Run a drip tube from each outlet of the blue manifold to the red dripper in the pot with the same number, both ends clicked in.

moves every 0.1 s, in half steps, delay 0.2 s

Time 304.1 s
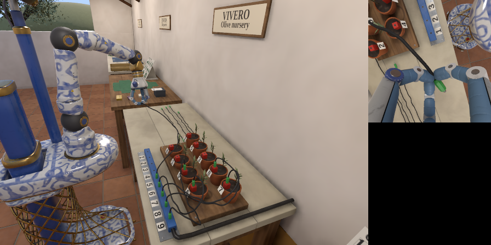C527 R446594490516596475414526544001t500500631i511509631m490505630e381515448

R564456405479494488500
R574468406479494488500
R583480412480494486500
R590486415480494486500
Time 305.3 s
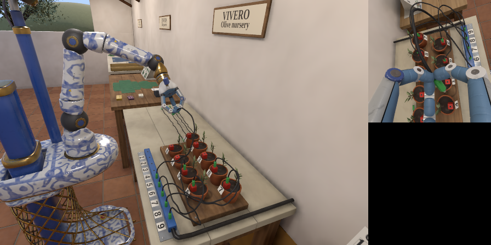C527 R501585437546569444423563513001t500500631i511509631m490505630e397519465

R562584568486494486500e558564599
R554586578488494487500
R547584578491494490500
R544582577494496493500
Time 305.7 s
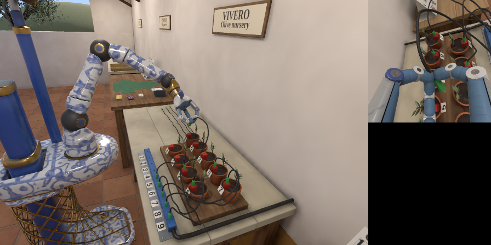C527 R517602448555557438430571503001t500500631i511509631m490505630e410533486

R536576558498498495500
R524566539
R510552519
R504536506500498500500t500509493i487490491m510495493
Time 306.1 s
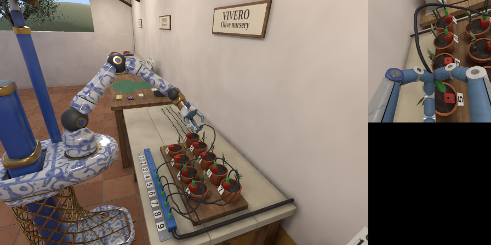C527 R525619462558552437433574499001t500500631i511509631m490505630e419547498

R500518500t500506496i492492494m505497496
Rt500505497i493493496m503498498
R500500500
hold
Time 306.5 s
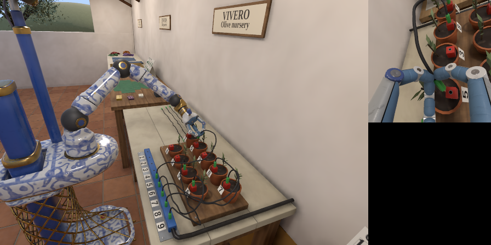C527 R526626464558552437433574498002t500500632i511509632m490505630e420550500

Rm505498497
hold
hold
R494506498t500509493i488491491m509496494
R489516496t500510492i487490490m510495492
